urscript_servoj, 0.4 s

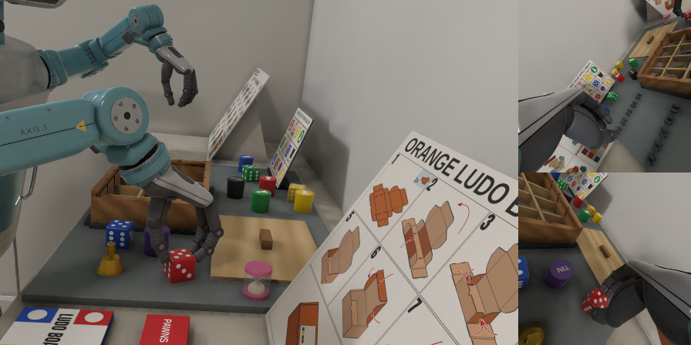R joints 85 76 -60 123 77 -64 22, 524 -291 52, 0 0 -100, 90 44 0, 31, tips 15 24 124, 21 69 125, 4 70 125. L joints 131 85 -80 128 97 -81 26, 456 320 182, 0 -1 -100, -94 34 0, 12, tips 15 -33 124, 21 -60 125, 4 -60 125. Torso joints 130. Base. Camera 557 -915 347, 10 96 -26, 99 -8 10
servoj([1.4900, 1.3332, -1.0551, 2.1523, 1.3435, -1.1195, 0.3780]) # right
rq_move(173) # right
set_thumb([0.015, 0.024, 0.124]) # right
set_index([0.021, 0.069, 0.125]) # right
set_middle([0.004, 0.070, 0.125]) # right
servoj([2.2920, 1.4883, -1.3958, 2.2303, 1.6962, -1.4096, 0.4471]) # left
rq_move(222) # left
set_thumb([0.015, -0.033, 0.124]) # left
set_index([0.021, -0.060, 0.125]) # left
set_middle([0.004, -0.060, 0.125]) # left
set_torso([0.130])
set_base([0.000, 0.000, 0.0000])

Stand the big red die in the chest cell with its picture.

servoj([1.5662, 1.2831, -1.0006, 2.1632, 1.4349, -1.2267, 0.3476]) # right
rq_move(213) # right
set_thumb([0.016, 0.040, 0.120]) # right
set_index([0.021, 0.059, 0.123]) # right
set_middle([0.004, 0.065, 0.124]) # right
servoj([2.2917, 1.4888, -1.3961, 2.2297, 1.6962, -1.4092, 0.4462]) # left
rq_move(223) # left
